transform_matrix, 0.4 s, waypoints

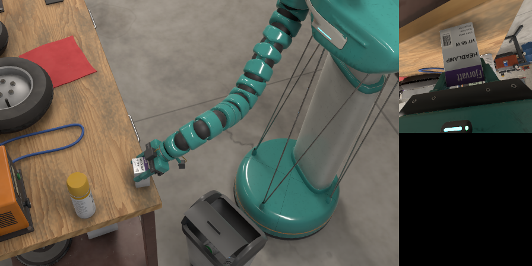R 823 136 950, 76 -12 -64, 16 99 0, 59. Camera 1001 1007 2428, -24 -52 -82, -93 36 4
matrix: -0.635 0.160 0.756 0.823 0.103 0.987 -0.122 0.136 -0.765 0.000 -0.644 0.950; gripper: 0.059

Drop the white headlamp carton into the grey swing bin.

matrix: -0.638 0.142 0.757 0.805 0.092 0.990 -0.109 0.144 -0.765 0.000 -0.645 0.976; gripper: 0.056
